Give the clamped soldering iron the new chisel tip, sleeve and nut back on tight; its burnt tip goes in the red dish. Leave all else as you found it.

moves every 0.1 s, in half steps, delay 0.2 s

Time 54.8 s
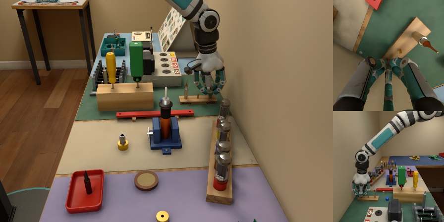C533 R542616466517598501523495597016t500484647i515495647m510513647r491513647l484495647e448500442

Rt500500499i500500499m499499499r500500499l506502500
Rt500503498i493502496m496495496r504494496l505502497
Rt500508496i488504493m493490493r508489493l510503493
Rt500511495i484505491m490487491r510486491l514504490
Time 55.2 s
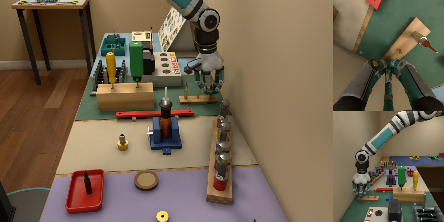C533 R542616466517598501523495597010t500487648i513496648m508511648r492511648l487496648e448499442

R496496497t500508496i487504493m492489493r508489493l511503493
R498488498
R498478498t500508495i488505493m493491494
R498472498
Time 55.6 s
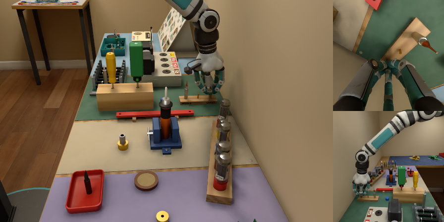C533 R542616466517599501523495597007t500488647i512496647m507509647r494509647l489496647e448499442

R498470498
R498472498
R498476498
R496484497
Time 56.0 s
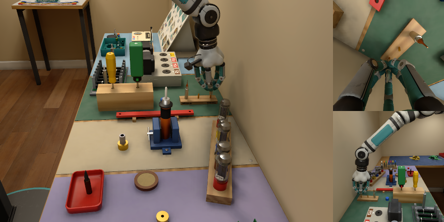C533 R542612466517598501523495597007t500488647i512496647m508509647r494509647l489496647e448494442

R498490498
hold
hold
Ri488507493m492491494l511502494
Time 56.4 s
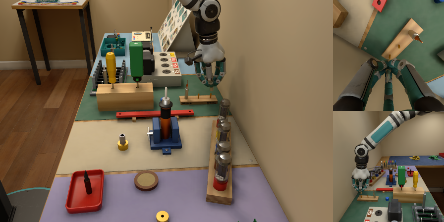C533 R542608466517598501523495597007t500488646i512496647m508509647r494509647l489497647e448491442

hold
R496492497
R496474497
R498450498
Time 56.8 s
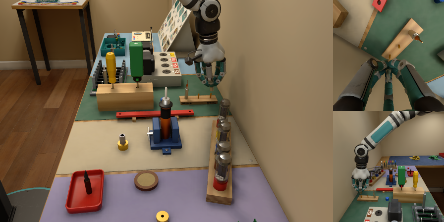C533 R542608466517599501523495597008t500488646i512496647m507509647r494509647l489496647e448491442

R500420498
R498400498i488506492m491491493r506489493l511501494
R495388493i487506492m491490492
R488388486
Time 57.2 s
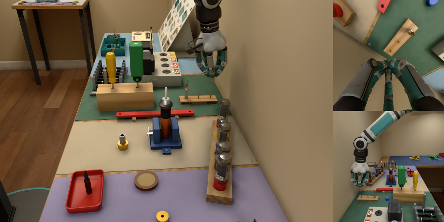C533 R542596466518598501523495597008t500488646i512496648m507509647r494509647l489496647e448483442

R480396471t500510495i486507491m491489491r508488492l513503492
R470406455500500502500t500510494i485507490m490488491r509487491
R458424438499500504500t500511494i484507490l514504491
R450442424499500504500i484507489m490487490r509486490
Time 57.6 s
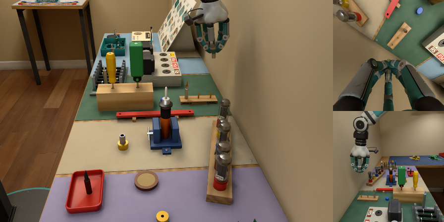C533 R539574462518598501523495597007t500488647i512496647m507509647r493509647l489496647e443463440

R443466415499500506500l515504491
R438482411501500508500
R436492406501500508500
R437496404499500508500
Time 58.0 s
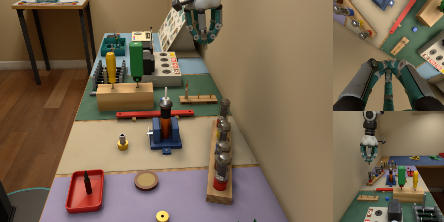C533 R528564446515599501523496597007t500488646i511496647m507509647r493509647l489496646e436446432

R436498406
R436500406499500506500
R436502406
R438506411
